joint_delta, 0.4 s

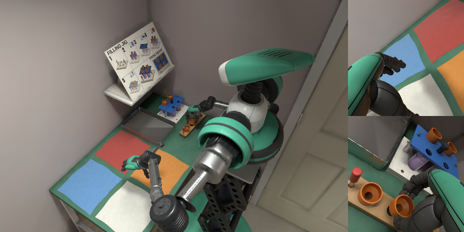R joints -21 24 0 111 13 -52 17, 370 -293 70, 0 1 -100, 100 -8 0, 33, tips 15 22 124, 24 70 125, 6 69 125, -10 41 60, -21 41 55. L joints 29 82 -61 129 29 -51 67, 378 277 204, 0 -1 -100, -100 0 0, 96, tips 15 12 123, 21 -106 124, 4 -106 125, -13 -107 122, -28 -104 102. Torso joints 441. Base. Camera -124 797 1273, 36 -62 -70, -86 -51 1

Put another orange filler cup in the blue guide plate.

R530528533535540429502485t501513497i499494499m500493498r500500497l500500498 L500499500500500500499500 B500500500
